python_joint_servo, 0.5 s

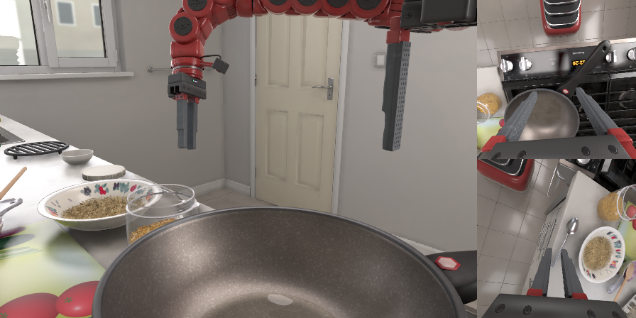R joints 79 33 -15 -1 22 -31 25, 509 -610 1019, 22 23 -95, 93 23 28, 18. L joints -81 35 32 3 -16 -37 11, 585 -105 1107, 0 0 -100, 0 100 0, 80. Torso joints 759. Camera 925 -1 1176, -65 -71 -26, -73 68 -1
right.servo_j([1.376, 0.569, -0.255, -0.026, 0.393, -0.538, 0.443])
right.gripper.move(0.018)
left.servo_j([-1.405, 0.619, 0.566, 0.060, -0.275, -0.641, 0.193])
left.gripper.move(0.080)
torso.move(0.759)

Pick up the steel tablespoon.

right.servo_j([1.414, 0.552, -0.303, -0.046, 0.439, -0.469, 0.773])
left.servo_j([-1.404, 0.618, 0.565, 0.061, -0.273, -0.642, 0.193])
